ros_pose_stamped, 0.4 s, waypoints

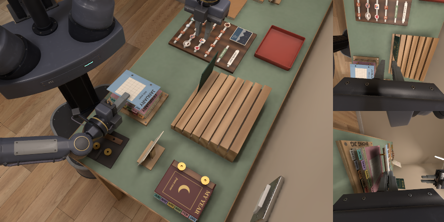R 348 106 892, -41 90 -14, -6 12 99, 2. L 393 372 1072, 0 0 -100, 91 41 0, 18. Base. Camera 827 -42 1654, -41 26 -87, 56 83 -1
right_pose: {position: {x: 0.3475, y: 0.1058, z: 0.8920}, orientation: {x: 0.159, y: -0.737, z: -0.643, w: 0.136}}
right_gripper: {position: 0.0019}
left_pose: {position: {x: 0.3932, y: 0.3725, z: 1.0725}, orientation: {x: -0.544, y: -0.839, z: 0.001, w: 0.001}}
left_gripper: {position: 0.0180}
base: {forward: 0.0000, left: 0.0000, turn_left: 0.000}

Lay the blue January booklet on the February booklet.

right_pose: {position: {x: 0.3463, y: 0.1126, z: 0.8849}, orientation: {x: 0.160, y: -0.740, z: -0.639, w: 0.135}}
right_gripper: {position: 0.0000}
left_pose: {position: {x: 0.4241, y: 0.3946, z: 0.9971}, orientation: {x: -0.546, y: -0.838, z: 0.021, w: 0.011}}
